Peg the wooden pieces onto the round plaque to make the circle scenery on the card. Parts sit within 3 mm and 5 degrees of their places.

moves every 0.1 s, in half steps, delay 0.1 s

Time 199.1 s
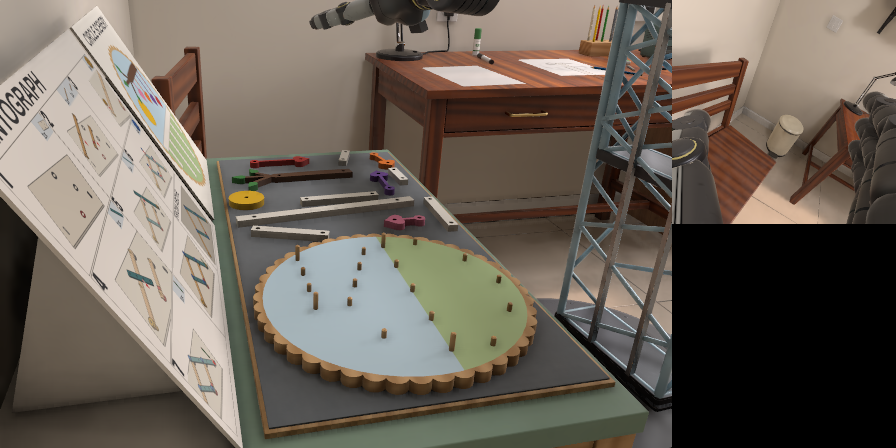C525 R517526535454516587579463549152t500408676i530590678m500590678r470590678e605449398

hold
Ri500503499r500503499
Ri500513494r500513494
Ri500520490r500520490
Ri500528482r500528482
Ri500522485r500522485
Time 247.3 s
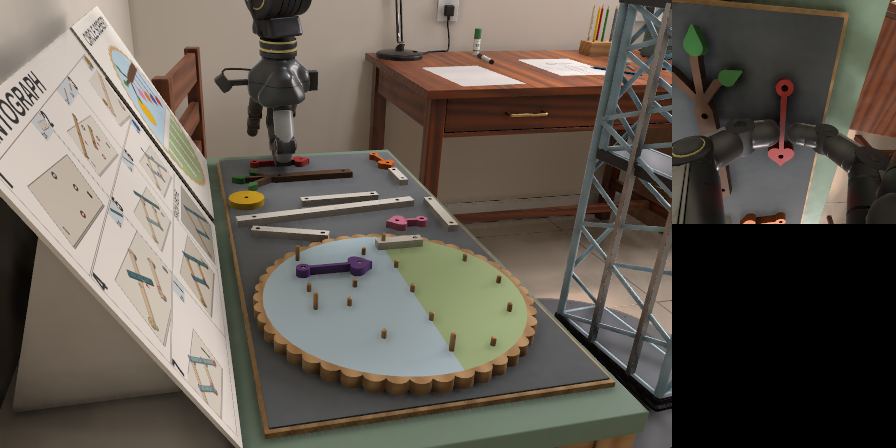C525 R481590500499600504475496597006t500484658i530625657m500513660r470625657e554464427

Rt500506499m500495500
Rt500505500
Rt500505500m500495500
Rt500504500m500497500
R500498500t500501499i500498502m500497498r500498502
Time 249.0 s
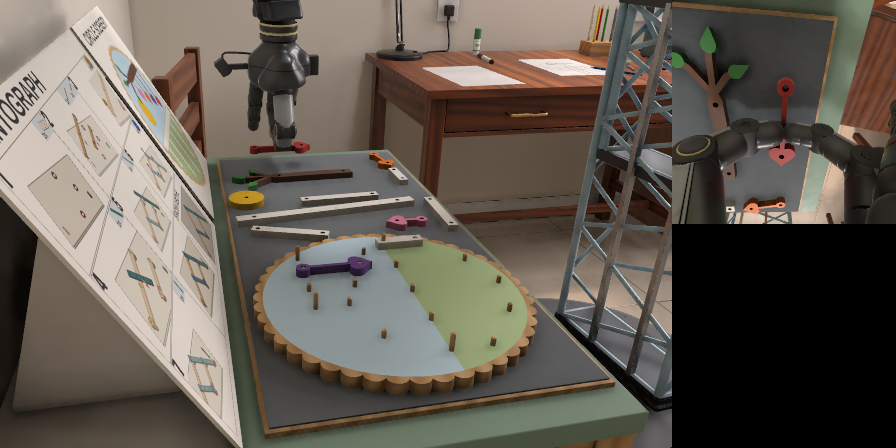C525 R482583500499600504475496597000t500488658i530612667m500509660r470611668e555460425

R511464462494500515500
R518462442491500525500e560470448
R525468429489500529500e579476440
R528476418487500530500
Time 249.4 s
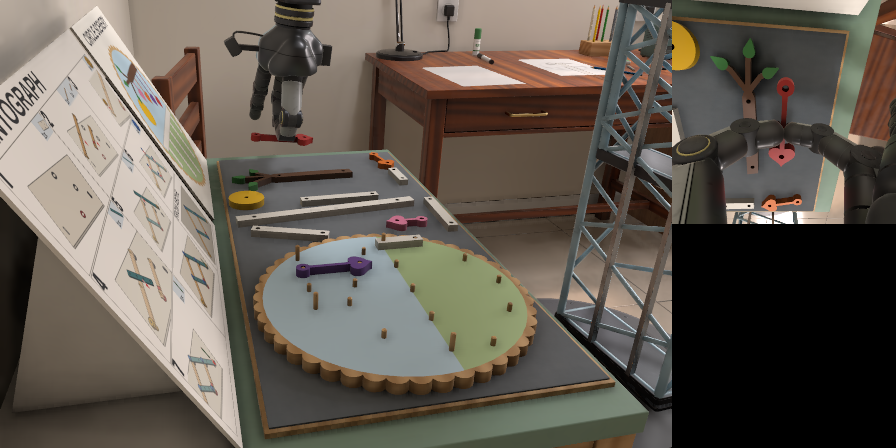C525 R484576491486599500476497597000t500488658i530612667m500509660r470609668e562454418

R527482412486500524500
R528486407488500516500e579482456
R528488402490500508500e596512458
R528492398492498502500e610544464
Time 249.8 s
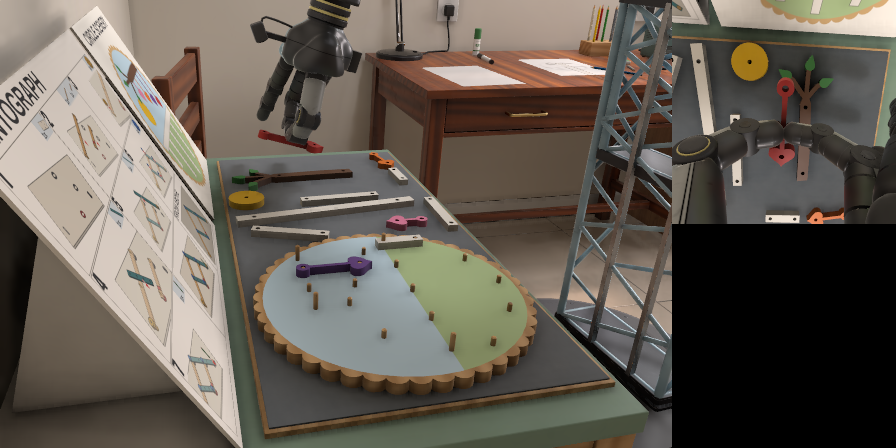C525 R490572471471595491476502597000t500488658i530612667m500509660r470609668e579450407

R528494398493498499500e593530473
R528498398492500498500
R526500399492500498500
R526504399494498497500
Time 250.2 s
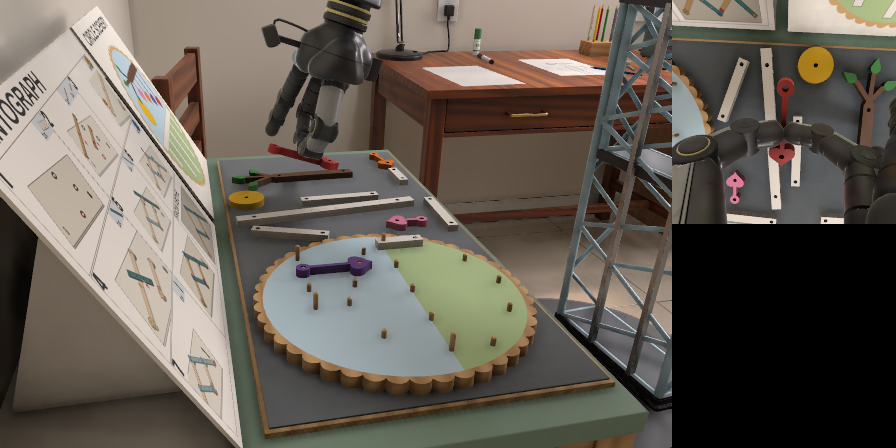C525 R496571449472595486476507597000t500488658i530612667m500509660r470609668e599454401

R528506398498498492500
R525508401504500486500
R522512408512500480500e512468493
R518514412519500473500e501478497
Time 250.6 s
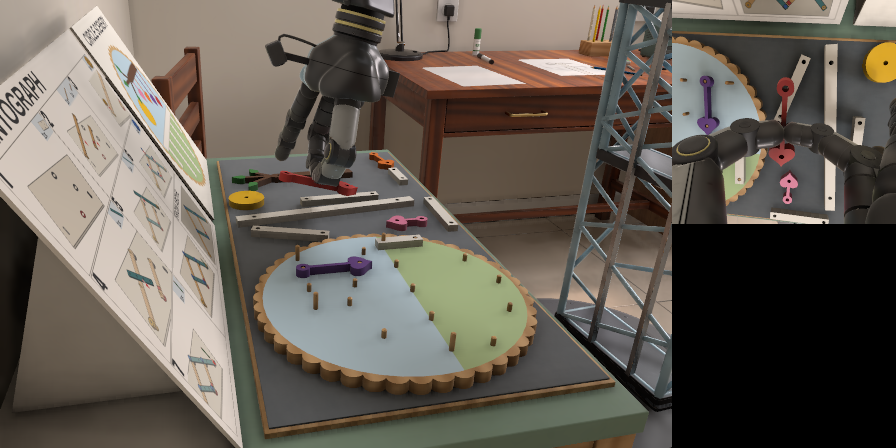C525 R502572428479597487476508597000t500488658i530612667m500509660r470609668e606446397

R515518421524500473500
R512522431523502476500
R509526454516502484500e476510506
R504526475507500492500e482506505
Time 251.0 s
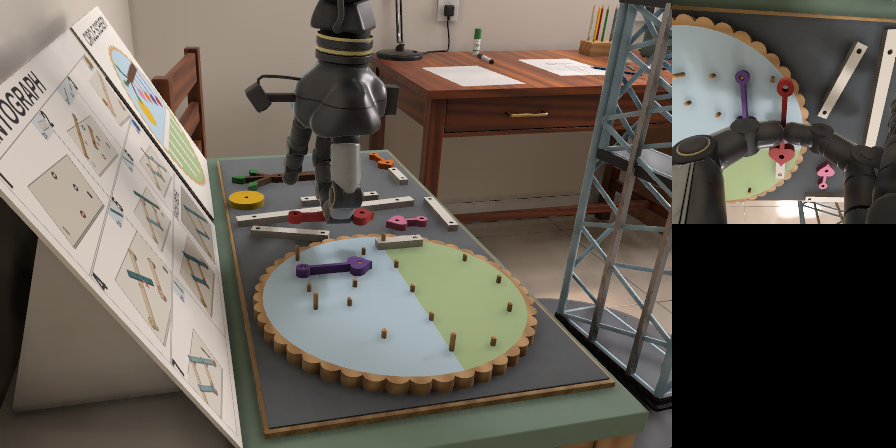C525 R506577412497600503477496597000t500488658i530612668m500509660r470610668e605445398

R502516492e490504503
R503506498e498504501
Re500500500
hold
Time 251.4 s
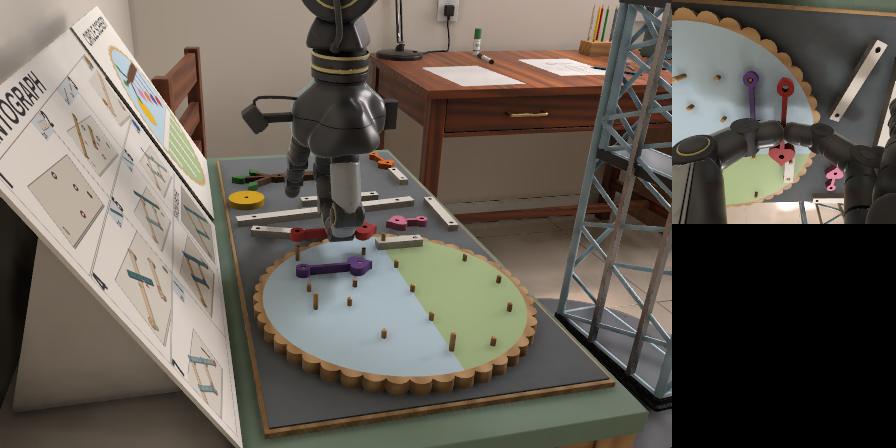C525 R506580410499600504477495597000t500488658i530612667m500509660r470610668e603446398

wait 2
R501502502
R501508502
R498510501
R498510501
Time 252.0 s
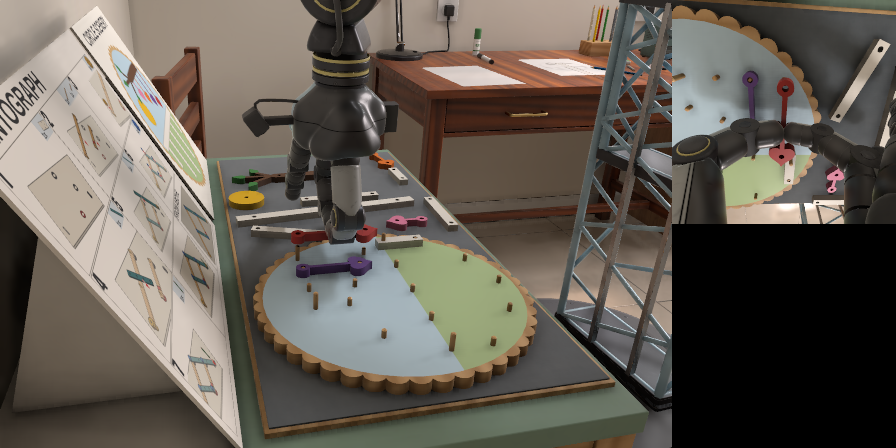C525 R507581410499600504477496597000t500488658i530612667m500509660r470610668e603446398

R500510500
R500512500
R500512500
R499512503
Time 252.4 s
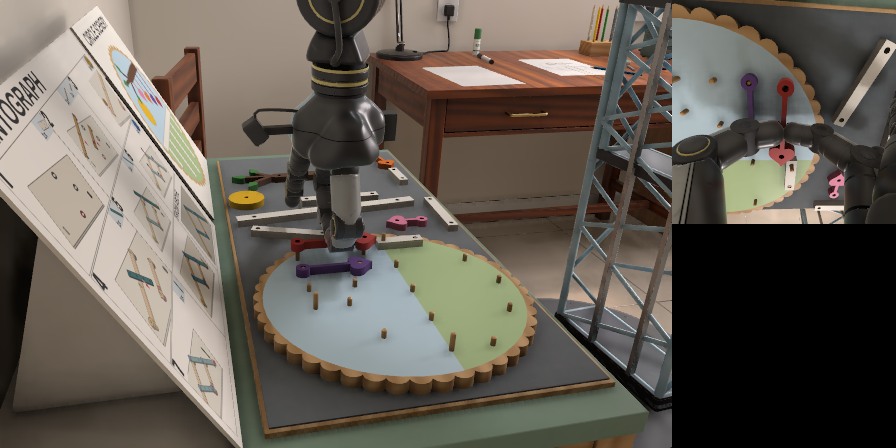C525 R506583410499600504477496597000t500488658i530612667m500509660r470610668e602448399

R499510503
R500510500
R500510500
R500508500
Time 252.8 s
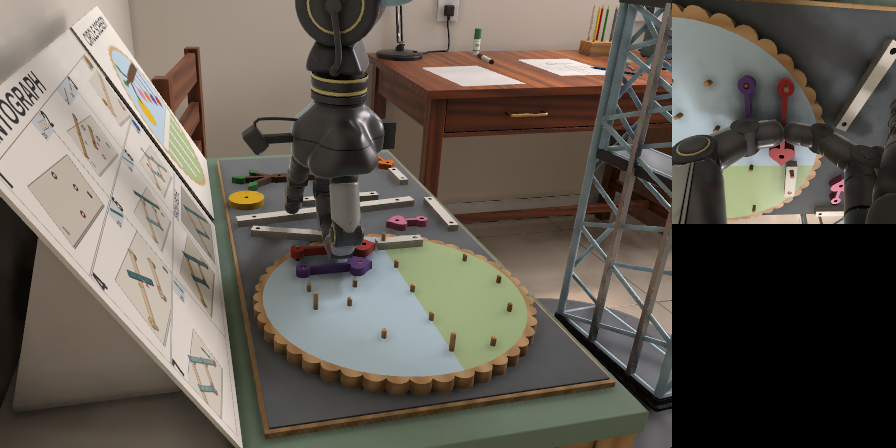C525 R506586410499600504477496597000t500488658i530612667m500509660r470610668e601450399

hold
hold
hold
Rt500501499m500498499
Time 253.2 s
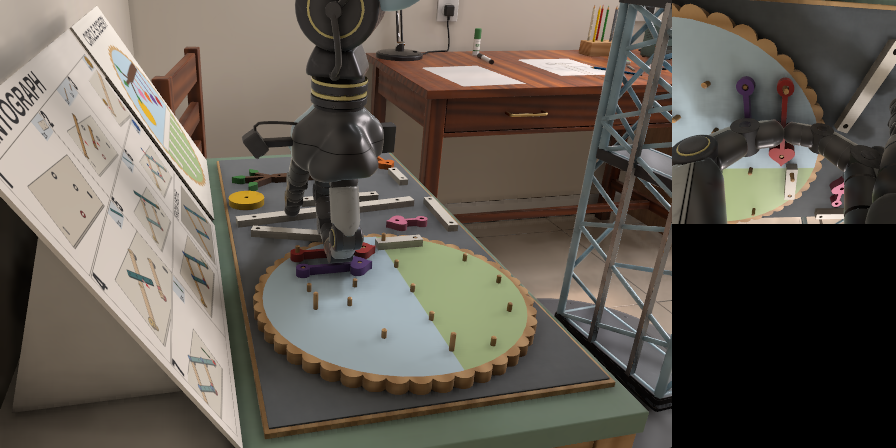C525 R506586410499600504477496597000t500488658i530612667m500509660r470610668e601450399

Rt500499500m500501500
Ri500502498m500502500r500503498
Rt500496500i500507494m500504500r500509494
Rt500497500i500510492r500511492
